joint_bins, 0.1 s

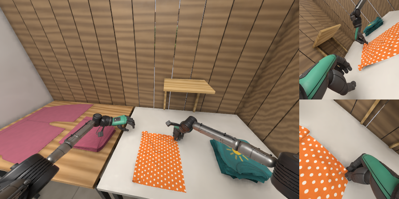R joints 66 27 -82 69 53 -54 47, 587 -86 818, -18 8 -98, 98 10 -18, 0, tips 17 49 124, 23 55 127, 5 42 123, -13 47 122, -28 49 109. L joints 42 35 -32 53 114 -63 -94, 593 229 865, 28 -42 -86, -30 81 -49, 32, tips 15 -23 124, 21 -70 125, 4 -70 125, -13 -71 122, -28 -72 109. Torso joints 311. Base. Camera 118 14 1391, 85 13 -51, 15 -99 -1

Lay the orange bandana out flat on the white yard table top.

128 128 128 128 128 128 128 0 128 128 128 128 128 128 128 128 128 128 128 128 128 128 128 128 128 128 128 128 128 128 85 128 128 128 128 128 128 128 128 128 128 128 128 128 128 128 128 128 128 128
